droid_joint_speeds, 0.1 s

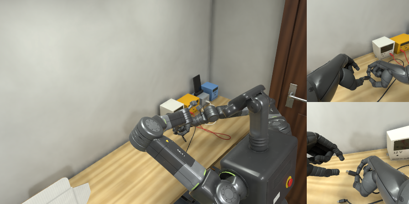R joints 76 58 -76 116 60 -31 91, 522 -87 100, 2 83 -55, 100 -5 -4, 0, tips 18 36 107, 21 54 109, 6 45 63, -10 42 56, -22 42 51. L joints 132 16 -115 109 64 -56 118, 515 -59 175, 16 -35 -92, -99 -7 -14, 14, tips 15 -27 124, 15 -68 125, 6 -43 74, -10 -40 66, -21 -39 60. Torso joints 208. Base. Camera -257 757 1012, 64 -57 -52, -70 -71 -7

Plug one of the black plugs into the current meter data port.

[0.01, 0.03, -0.01, -0.01, 0.08, 0.03, -0.08, 1.00, 0.000, 0.000, 0.000, 0.000, 0.000, 0.000, 0.000, 0.000, 0.000, 0.000, 0.000, 0.000, 0.000, 0.000, 0.000, -0.03, -0.03, 0.00, -0.02, -0.02, 0.00, 0.01, 0.85, 0.000, 0.000, 0.000, 0.000, 0.000, 0.000, 0.000, 0.000, 0.000, 0.000, 0.000, 0.000, 0.000, 0.000, 0.000, 0.000, 0.000, 0.000, 0.00]
